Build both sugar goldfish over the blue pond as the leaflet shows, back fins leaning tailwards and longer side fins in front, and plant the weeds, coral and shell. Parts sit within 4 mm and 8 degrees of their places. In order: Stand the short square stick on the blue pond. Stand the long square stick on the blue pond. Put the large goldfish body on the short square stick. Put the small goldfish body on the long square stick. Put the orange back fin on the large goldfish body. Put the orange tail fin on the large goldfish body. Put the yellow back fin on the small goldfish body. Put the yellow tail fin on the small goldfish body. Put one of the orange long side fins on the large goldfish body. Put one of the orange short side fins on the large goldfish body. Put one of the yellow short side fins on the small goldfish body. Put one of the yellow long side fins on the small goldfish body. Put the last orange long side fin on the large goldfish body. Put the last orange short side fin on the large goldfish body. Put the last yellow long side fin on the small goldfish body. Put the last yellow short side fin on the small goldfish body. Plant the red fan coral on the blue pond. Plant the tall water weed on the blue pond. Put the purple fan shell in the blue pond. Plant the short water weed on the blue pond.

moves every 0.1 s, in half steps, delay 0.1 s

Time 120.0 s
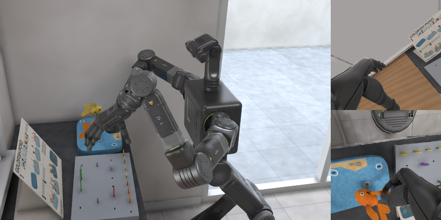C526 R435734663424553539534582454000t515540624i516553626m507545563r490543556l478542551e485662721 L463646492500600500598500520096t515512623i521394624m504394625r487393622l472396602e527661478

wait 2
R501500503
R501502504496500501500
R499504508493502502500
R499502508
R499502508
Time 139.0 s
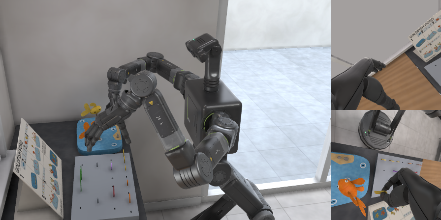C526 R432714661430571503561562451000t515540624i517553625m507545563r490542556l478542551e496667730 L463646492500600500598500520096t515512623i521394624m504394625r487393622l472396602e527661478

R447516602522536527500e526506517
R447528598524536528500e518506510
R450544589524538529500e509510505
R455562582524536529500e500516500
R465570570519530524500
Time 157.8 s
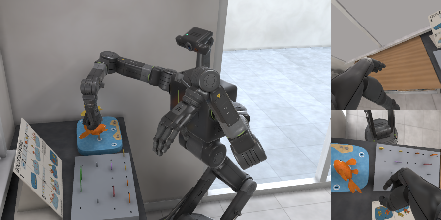C526 R419716632446582520577557473009t515530624i516564626m506543574r490540566l478539560e435659700 L510646493500600500582500557096t515512623i521394624m504394625r487393622l472396602e575661506

R576514414458460456500e493520478
R583504408452460456500e492522480
R585494401446462456500e492524480
R584480398439466457500e493524478
R579466394432472457500e493528478
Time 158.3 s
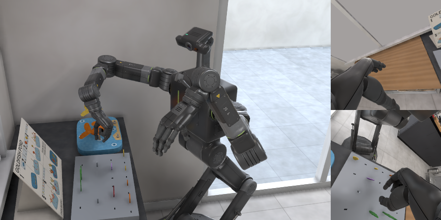C526 R437718611476595479597522487009t515530624i516564626m506543574r490540566l478539560e434662696 L510646493500600500582500557096t515512623i521394624m504394625r487393622l472396602e575661506

R570450389427480460500e493530477
R558440389426490464500e494530475
R542432392425500466500e495530477
R520426393425512467500e496534475
R497426399430522471500e497538478
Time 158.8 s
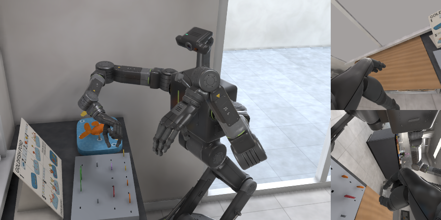C526 R455705580510565425599484499009t515530624i516564626m506543574r490540566l478539560e432670689 L510647493500600500582500557096t515512623i521394624m504394625r487393622l472396602e575661506

R474432404436532478500e498540476
R454444412443542480500e499540478
R437462421455550484500e500544475
R422482433467556484500e502546475
R413508444481558487500e503548478
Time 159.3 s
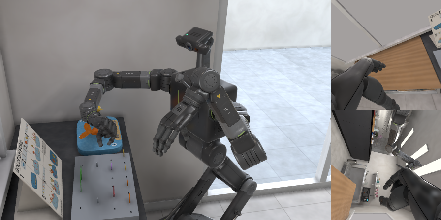C526 R445690557491525404591464482009t515530624i516564626m506543574r490540566l478539560e432679683 L511646493500600500582500557096t515512623i521394624m504394625r487393622l472396602e575661506

R411534456493558489500e505548479
R418560467507554492500e507548479
R428580477521548495500e508546477
R445588483530540498500e506540477
R464584488537528502500e507528473
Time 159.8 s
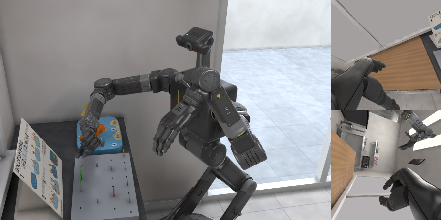C526 R426700548455527415574458448009t515530624i516564626m506543574r490540566l478539560e433687679 L511646493500600500582500557096t515512623i521394624m504394625r487393622l472396602e575661506

R487578494544516507500e505518472
R510572497548502508500e504512470
R528570504549490506500e504512470
R547562506545478505500e505508474
R560556510541470504500e505506472
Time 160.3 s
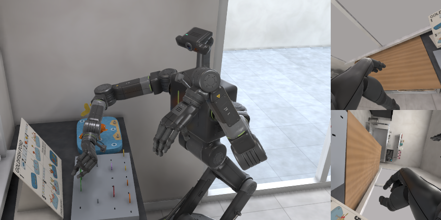C526 R423720547445551434569483430009t515530624i516564626m506543574r490540566l478539560e434692672 L511647493500600500582500557096t515512623i521394624m504394625r487393622l472396602e575661506

R574546513536462500500e505506472
R581536516530456498500
R585524517525452496500
R585514519519450494500e505504474
R585504519513450492500e504504476
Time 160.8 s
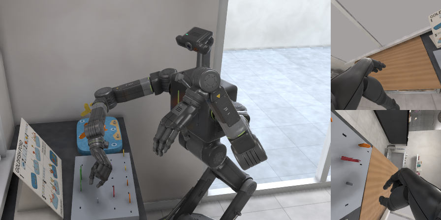C526 R443732550468570437590502457009t515530624i516564626m506543574r490540566l478539560e436694665 L511647493500600500582500557096t515512623i521394624m504394625r487393622l472396602e575661506

R579496521507452492500e505504480
R576490520501454490500e506508483
R567484519500456489500e506504483
R559484518498460489500e505502480
R552480516495466490500e503502484
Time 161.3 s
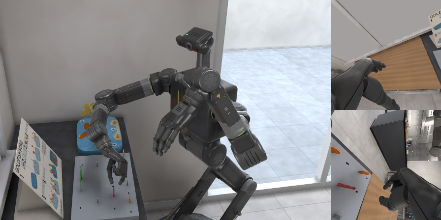C526 R462731554499574433600496494009t515530624i516564626m506543574r490540566l478539560e437695661 L511646493500600500582500557096t515512623i521394624m504394625r487393622l472396602e575661506

R543482515494472492500e503502491
R533484514494476492500e503504491
R526486511496482494500e503502492
R518490508498488495500e502502494
hold
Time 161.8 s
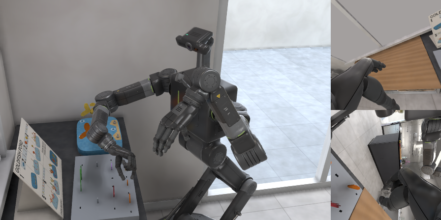C526 R471728556517571432599490514009t515530624i516564626m506543574r490540566l478539560e437695660 L511647493500600500582500557096t515512623i521394624m504394625r487393622l472396602e575661506

R503496503498498499500
hold
hold
hold
R500496506
R499500508
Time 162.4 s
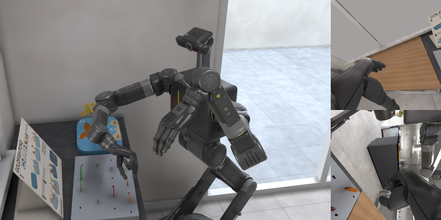C526 R472727557519570431598489516009t515530624i516564626m506543574r490540566l478539560e437695660 L511647493500600500582500557096t515512623i521394624m504394625r487393622l472396602e575661506

R497526514
R498560518
R497584522501500498500e511540517
R497584520
R498568512
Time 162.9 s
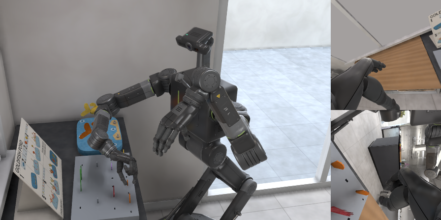C526 R472740560520570432598488516009t515530624i516564626m506543574r490540566l478539560e439702663 L511646493500600500582500557096t515512623i521394624m504394625r487393622l472396602e575661506

R502548501
R501522496
hold
R501498503
hold
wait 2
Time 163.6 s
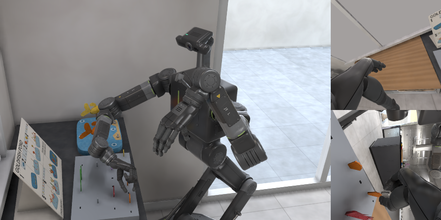C526 R472747560520570432598488516009t515530624i516564626m506543574r490540566l478539560e440705662 L511647493500600500582500557096t515512623i521394624m504394625r487393622l472396602e575661506

R502516494t500503500i500496500
R502532488498500499500t500505500i500494500
R503540486t500505500i500494500
R500530487t500505500i501494500
R502518494t500505500i501494500
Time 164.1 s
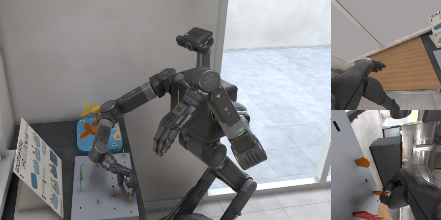C526 R472753557520570431598488516000t515535625i516557626m506543574r490540566l478539560e443709659 L511647493500600500582500557096t515512623i521394624m504394625r487393622l472396602e575661506

Rt500505500i501494500
Rt500505500i500495499
R499496502t500502499
R499494502t501507497i501493497m500500499r500500499l501500499
R499490502t502513495i502490496m500500497r500500497l501500497e494490500
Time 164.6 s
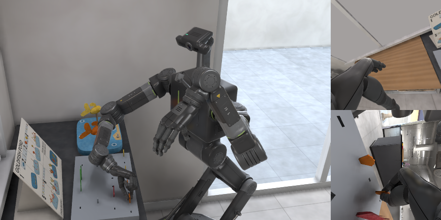C526 R472754557520570431598488516000t515537625i517552626m506543574r490540566l478539560e443710659 L511646493500600500582500557096t515512623i521394624m504394625r487393622l472396602e575661506

R499476502t502515495e490484503
R499462502t501514495m500500497r500500497l501500497e490480505
R501450504m500500497r500500497l501500497e488476504
R497440508502502501500m500500497
R488428517511506500500i501493497m500500497r500500497l500500498
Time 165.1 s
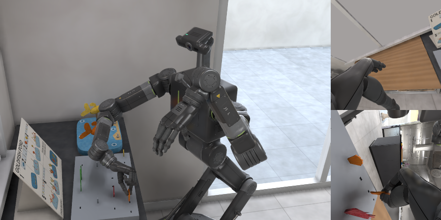C526 R472747557520570431598488516000t514537625i517550625m506544569r490540561l479539555e441706659 L511646493500600500582500557096t515512623i521394624m504394625r487393622l472396602e575661506

R475414529523512500500
R458400549539518499500t502514496m500500497r500501497l500501498e464410524
R446392564551524501500e465392528
R438392576559530501500m500500497l500501498e471386528
R436400581561534500500e481394529
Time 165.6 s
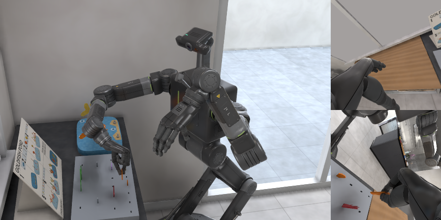C526 R461724569510589455599487496000t514537625i517550625m506544565r490540558l479540552e433684666 L511646493500600500582500557096t515512623i521394624m504394625r487393622l472396602e575661506

R429420588564538499500t503514495m500501498r500501499l500501499
R425440593566542500500
R424464596567546502500
R426480597566548506500r499502499l500501499e500444530
R428492598563550507500e501452528
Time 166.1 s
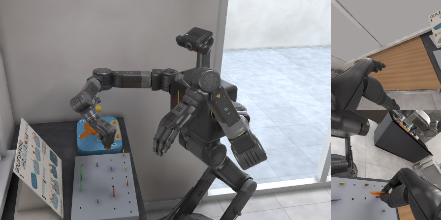C526 R445712590502600499592498462000t515537625i517550625m506545563r490541557l478541551e432669672 L511647493500600500582500557096t515512623i521394624m504394625r487393622l472396602e575661506

R430496597561550508500e503458528
R432502599559554508500
R436502598558554510500
R438502599556556511500
R442502599555558513500e506478532
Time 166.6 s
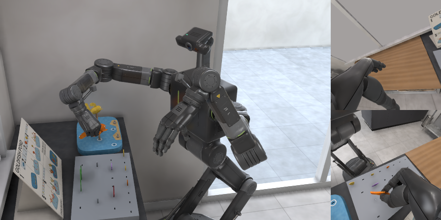C526 R428711617507587549564534431000t515537625i517550625m506545563r490543556l478542550e432660681 L511646493500600500582500557096t515512623i521394624m504394625r487393622l472396602e575661506

R445502597554558515500e505478527
R450502595552558516500e505482527
R453504594551560518500e505486527
R456504595548560519500
R459502594548560519500
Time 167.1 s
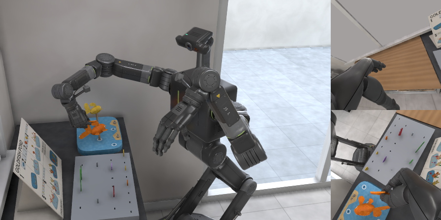C526 R417711639526565572526567430000t515537625i517550625m506545563r490543556l478542550e433656686 L510646493500600500582500557096t515512623i521394624m504394625r487393622l472396602e575661506

R462502591548560521500
R465504589548560521500
R469508589547560523500t504515495i501494497e504494520
R472516588545560522500
R474524586545560524500
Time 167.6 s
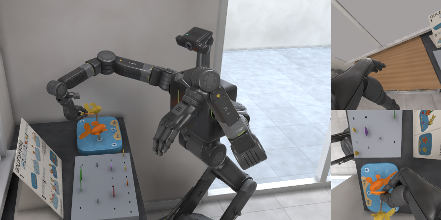C526 R409712660555543572483590460000t515537625i517550625m506545563r490543556l478542550e434655693 L510646493500600500582500557096t515512623i521394624m504394625r487393622l472396602e575661506

R478538588546560525500
R481550586546558527500
R484560581542556525500
R486564576540552525500e500524511
R497564564537546521500e498522506
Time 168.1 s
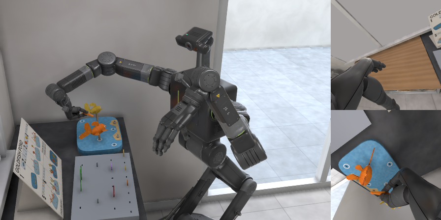C526 R405724681580533550455588513000t515537625i517550625m506545563r490543556l478542550e434660699 L510646493500600500582500557096t515512623i521394624m504394625r487393622l472396602e575661506

R506560551531538519500
R519546524519524513500
R527528503
R523512493
R512502496
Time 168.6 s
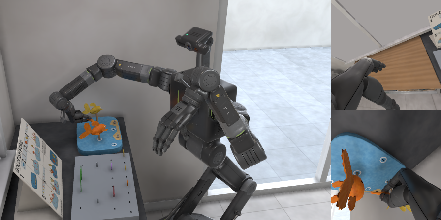C526 R408735686585534540452581535000t515537625i517550625m506545563r490543556l478542550e435663701 L510646493500600500582500557096t515512623i521394624m504394625r487393622l472396602e575661506

hold
hold
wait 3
R504498499
hold
R503496499
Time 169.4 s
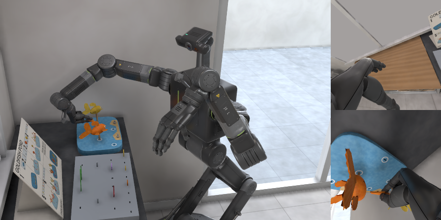C526 R409735686585534540452581534000t515537625i517550625m506545563r490543556l478542550e435663701 L510646493500600500582500557096t515512623i521394624m504394625r487393622l472396602e575661506

hold
hold
hold
R503498499502502501500
R501498496504504501500
R498496493508506503500
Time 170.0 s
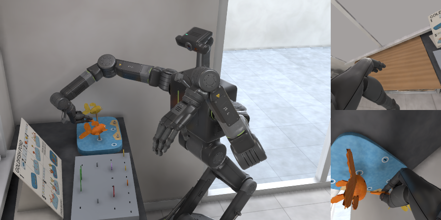C526 R409734686585534540452581535000t515537625i517550625m506545563r490543556l478542550e435663701 L510646493500600500582500557096t515512623i521394624m504394625r487393622l472396602e575661506

R497496490508508503500
R499496491508506503500
R504498495
R507500498
R509502499
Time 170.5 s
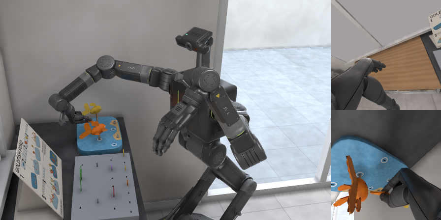C526 R408734683587533538453578541000t515537625i517550625m506545563r490543556l478542550e434664698 L510646493500600500582500557096t515512623i521394624m504394625r487393622l472396602e575661506

R510504497
R512504496
R512504496
R511504498
R502496501
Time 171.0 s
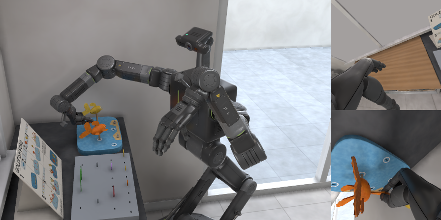C526 R410735683587533538452578541000t515537625i517550625m506545563r490543556l478542550e434664699 L510646493500600500582500557096t515512623i521394624m504394625r487393622l472396602e575661506

hold
hold
R503498499 L504498499
hold
hold
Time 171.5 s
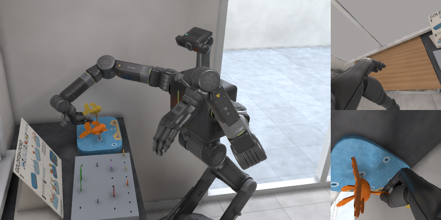C526 R410735683587533538452578541000t515537625i517550625m506545563r490543556l478542550e434664699 L510646493500600500582500557096t515512623i521394624m504394625r487393622l472396602e575661506

R497496503
R494492504
R494490506
hold
R499496504
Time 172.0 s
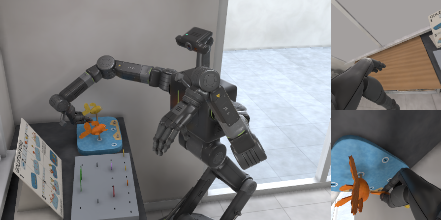C526 R409734683587533538453578541000t515537625i517550625m506545563r490543556l478542550e434664699 L510646493500600500582500557096t515512623i521394624m504394625r487393622l472396602e575661506

hold
hold
hold
R502498501500502500500
R503500503501504498500
R504500508501506498500
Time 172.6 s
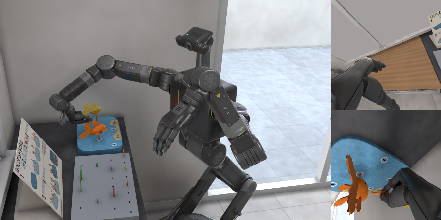C526 R409734684587533537453578541000t515537625i517550625m506545563r490543556l478542550e434664699 L510646493500600500582500557096t515512623i521394624m504394625r487393622l472396602e575661506

R505502510501506498500
hold
R506502502500502500500
R507500498
R510502497
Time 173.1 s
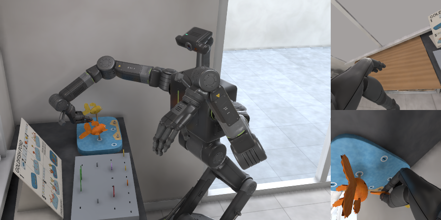C526 R409735685588532534455578543000t515537625i517550625m506545563r490543556l478542550e434665699 L510646493500600500582500557096t515512623i521394624m504394625r487393622l472396602e575661506

R511502498
R512504496
R512504496
R510504495
R510504495
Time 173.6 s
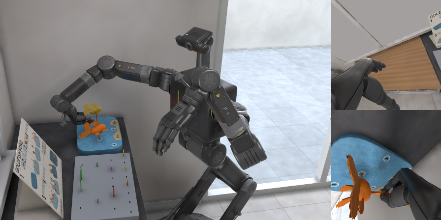C526 R411736684588532535455578543000t515537625i517550625m506545563r490543556l478542550e434665700 L510646493500600500582500557096t515512623i521394624m504394625r487393622l472396602e575661506

R510504495
R512504496
R512504496
R502498501
hold
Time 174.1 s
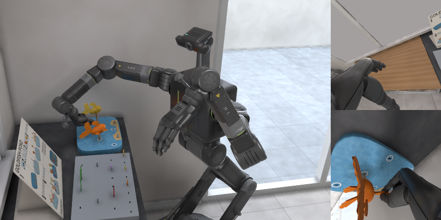C526 R413738683588532535455578543000t515537625i517551625m506545563r490543556l478542550e434665701 L510646493500600500582500557096t515512623i521394624m504394625r487393622l472396602e575661506

hold
hold
hold
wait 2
R502498501495506502500
R503500503487512502500
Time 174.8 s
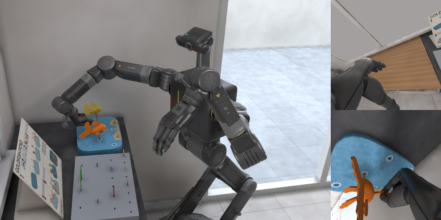C526 R413737683588532534455578543000t515537625i517551625m506545563r490543556l478542550e434665701 L510646493500600500582500557096t515512623i521394624m504394625r487393622l472396602e575661506

R507502505484512503500
R508504503
hold
R503500497500502500500
hold
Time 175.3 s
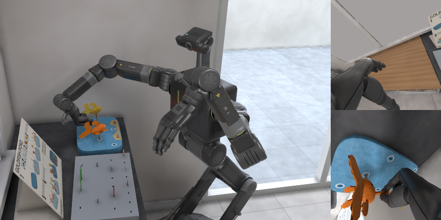C526 R414738683590535526456581540000t515537625i517551625m506545563r490543556l478542550e436665705 L510646493500600500582500557096t515512623i521394624m504394625r487393622l472396602e575661506

hold
R502498501
Rt503511497i501495499
R504498499t501503499i500499500
R504500499t500499500i500501500
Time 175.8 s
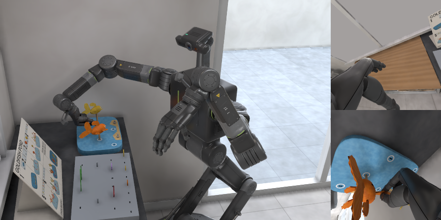C526 R414738683590535526457581540000t515538624i517552626m506545563r490543556l478542550e436666705 L510646493500600500582500557096t515512623i521394624m504394625r487393622l472396602e575661506

Rt500498500
Rt500498500i500501500
Rt500498500i499503501
Rt501495499i499510501m500499502r500499502l500499501
Rt501489499i497520500m500499506r500498504l500499503
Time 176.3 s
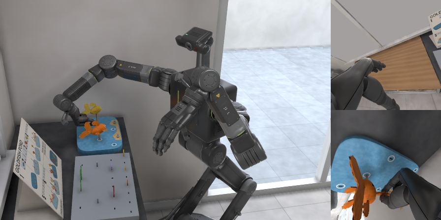C526 R414739683590535526457581540000t514534625i517552626m506545563r490543556l478542550e436666705 L510646493500600500582500557096t515512623i521394624m504394625r487393622l472396602e575661506

R498496499t501493500i498515500m500498507r500499503l501498506
R485488501t500498500i499505498m500500506r500499506l501499504
R470480502t500503500m500500505
R454472503t500504500m500501503r500499505l500500502
R452464498499498502500i500498500m500500502r500500502
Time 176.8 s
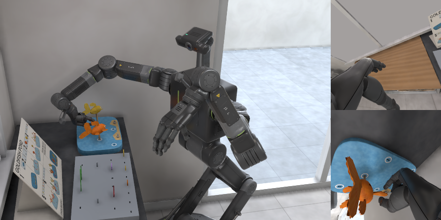C526 R410736683590535526457581540011t515528624i515565626m507543572r490540563l478540556e435666704 L510646493500600500582500557096t515512623i521394624m504394625r487393622l472396602e575661506

R467446480497496509500m500500502r500500502l500500502
R494430458492496516500
R524418436490494524500l501500501e517440529
R546416427489494526500
R557416420488492528500
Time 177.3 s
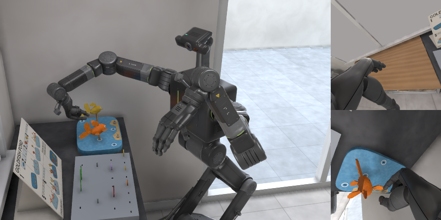C526 R407723675584547527447577535009t515530624i515564626m507543574r490540566l478540558e436659702 L510646493500600500582500557096t515512623i521394624m504394625r487393622l472396602e575661506

R560422419486492527500l500499501
R562428414486492529500
R564438412486494527500e511460500
R566448407488494530500e507458486
R570458403486492529500e503462473
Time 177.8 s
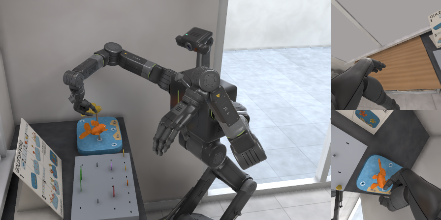C526 R421707655569568526428565523009t515530624i515564626m507543574r490540566l478539559e440649707 L510646493500600500582500557096t515512623i521394624m504394625r487393622l472396602e575661506

R573472400486492529500e500464462
R573480400486492527500
R573490398486494527500
R573502400486492527500
R572516402486492529500e499470419
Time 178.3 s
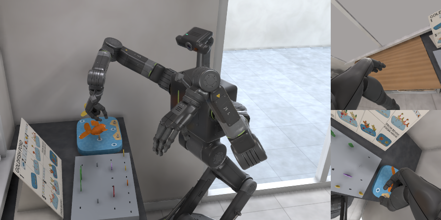C526 R439703628547586521412546511009t515530624i515564626m507543574r490540566l478539559e440638694 L511646493500600500582500557096t515512623i521394624m504394625r487393622l472396602e575661506

R569528405486492529500e502472410
R568542409485492531500e503478399
R564554414486494529500e504490391
R560568424486494529500
R555578428486492529500
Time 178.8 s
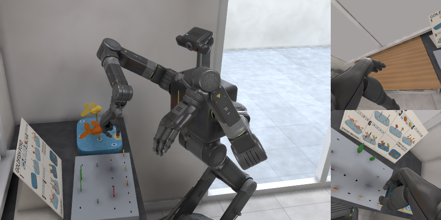C526 R453714606523596513403523501009t515530624i515564626m507543574r490540566l478539559e441634669 L511646493500600500582500557096t515512623i521394624m504394625r487393622l472396602e575661506

R553584434486492529500
R550586437484492526500
R548588441486494527500e515576384
R546588442486494527500e511604396
R540586451488494523500e511618413 Le496502499
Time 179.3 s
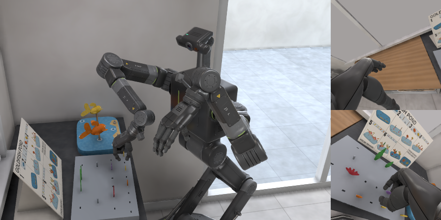C526 R464735590500600504400500493009t515530624i515564626m507543574r490540566l478539559e444648641 L511647493500600500582500557096t515512623i521394624m504394625r487393622l472396602e575661506

R530578464490496518500e513606437
R515564482e508578465
R506548496
R499524502
R501508503
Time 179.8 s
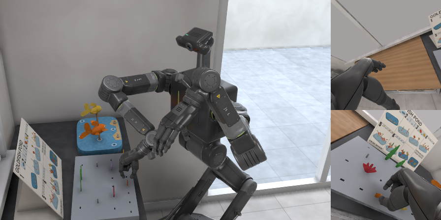C526 R468750584492600499401492492009t515530624i515564626m507543574r490540566l478539559e446665632 L511646493500600500582500557096t515512623i521394624m504394625r487393622l472396602e574662506

hold
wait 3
R499498504
R498498506
hold
hold
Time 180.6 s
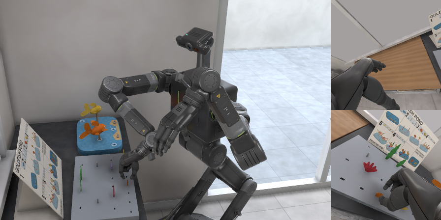C526 R468750584492600499401492492009t515530624i515564626m507543574r490540566l478539559e446665632 L511646493500600500582500557096t515512623i521394624m504394625r487393622l472396602e574662506

hold
R499512502t500503500i501496500e497520501
R497526501t500505500i501494500e497544503
R497532501i501494500e497548503
R499526502t500504500i501494500
